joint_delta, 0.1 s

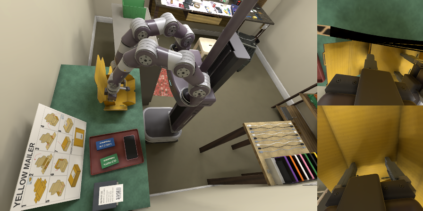R joints -16 60 25 74 0 21 -75, 470 -72 15, 0 0 -100, 100 1 0, 85. L joints -14 49 24 81 -1 15 13, 509 78 83, 16 -4 -99, -3 -100 3, 0. Torso joints 777. Base. Camera 429 593 946, -24 -47 -85, -97 11 21

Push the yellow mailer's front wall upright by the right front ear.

R501485510518500483506501 L497506507504498492505500 T499 B500500500
